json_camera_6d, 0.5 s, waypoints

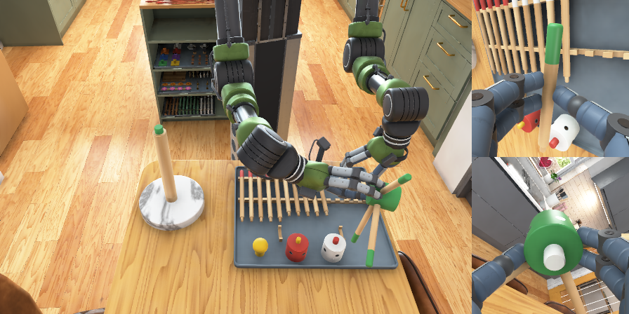R 266 71 721, 94 27 -19, -9 -33 -94, 42, tips 0 -28 144, 12 32 147, -12 30 146. L 292 51 936, -58 57 58, 80 53 28, 5, tips 0 10 143, 12 -13 146, -12 -13 146. Base. Camera 1762, 0 -72 -69
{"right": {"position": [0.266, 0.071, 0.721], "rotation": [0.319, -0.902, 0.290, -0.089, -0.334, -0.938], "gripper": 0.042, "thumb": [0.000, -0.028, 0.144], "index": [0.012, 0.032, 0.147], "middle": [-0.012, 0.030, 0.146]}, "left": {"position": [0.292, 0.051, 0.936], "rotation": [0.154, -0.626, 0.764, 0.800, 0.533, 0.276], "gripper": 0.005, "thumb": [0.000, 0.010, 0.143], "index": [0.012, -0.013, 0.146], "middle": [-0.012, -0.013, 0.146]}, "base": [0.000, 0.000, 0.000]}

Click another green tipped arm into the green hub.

{"right": {"position": [0.267, 0.070, 0.721], "rotation": [0.318, -0.902, 0.292, -0.091, -0.335, -0.938], "gripper": 0.027, "thumb": [0.000, 0.001, 0.132], "index": [0.012, 0.006, 0.140], "middle": [-0.012, 0.006, 0.139]}, "left": {"position": [0.317, 0.034, 0.827], "rotation": [0.242, -0.315, 0.918, 0.478, 0.862, 0.170], "gripper": 0.000, "thumb": [0.000, -0.015, 0.129], "index": [0.012, 0.012, 0.135], "middle": [-0.012, 0.010, 0.135]}, "base": [0.000, 0.000, 0.000]}
